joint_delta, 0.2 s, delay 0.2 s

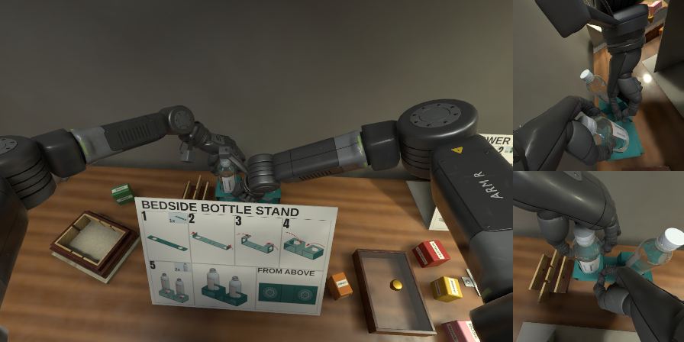R joints 85 14 -117 93 60 -47 129, 439 58 82, -24 53 -81, 84 -31 -45, 0, tips 33 78 95, 28 109 122, 6 40 64, -9 37 58, -22 37 55. L joints 78 30 -96 72 111 -47 -48, 533 77 128, 0 0 -100, -21 98 0, 47, tips 17 -13 125, 24 -75 126, 6 -75 125, -10 -43 56, -22 -42 51. Torso joints 383. Base. Camera 71 -1 671, 64 -2 -77, -2 -100 0

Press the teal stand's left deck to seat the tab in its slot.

R491499498492495505498500t500500500i500501500m500499501r500500500l500499500 L500499501498501499498485t500480497i499510498m500510498r500501500l500500500 B500500500
